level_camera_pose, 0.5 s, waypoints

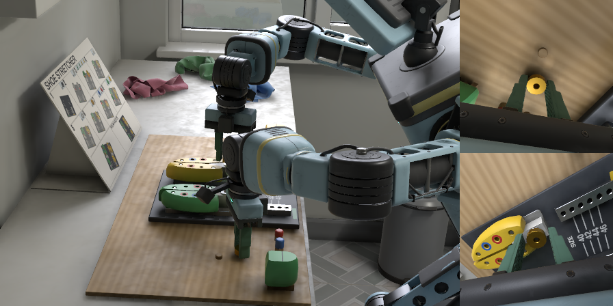R 21 669 1541, 0 100 0, 95 0 -30, 38. L 49 729 1228, 0 100 0, -22 0 98, 29. Base. Camera 757, 1 39 92, 100 -3 0
R505667635500600500595500470038 L512682557500600500478500598029 B500500500

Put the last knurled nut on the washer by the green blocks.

R519662646501600500598499518030 L509670572500600500436500577000
